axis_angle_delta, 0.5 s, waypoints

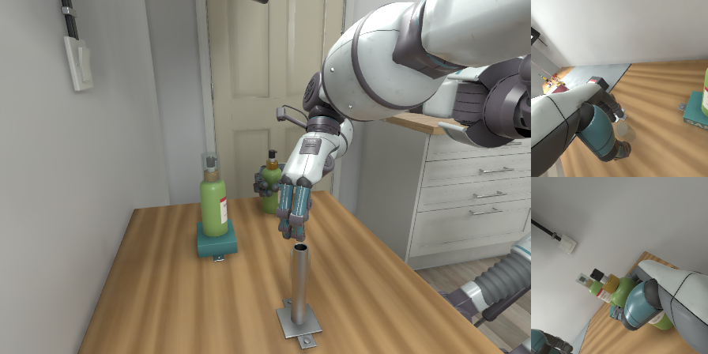R 682 -197 86, 34 94 -5, 94 -34 -4, 2, tips 22 47 150, 29 74 151, 6 64 152. L 672 40 109, 1 1 -100, -50 -87 -2, 54, tips 21 -21 153, 33 -95 154, 9 -96 154. Camera 818 545 390, -15 -93 -34, -99 16 -1

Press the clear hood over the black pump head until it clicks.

right position: 0.0 0.0 -0.1; rotation: 0.93 -0.35 -0.08 0.2; gripper: 0.0; thumb: 0.2 1.9 -0.7; index: 0.0 -1.1 -0.3; middle: 0.0 -0.4 -0.2
left position: 0.0 1.9 -2.0; rotation: 0.76 0.64 0.09 0.1; gripper: 5.5; thumb: 0.0 0.0 0.0; index: 0.0 0.0 0.0; middle: 0.0 0.0 0.0
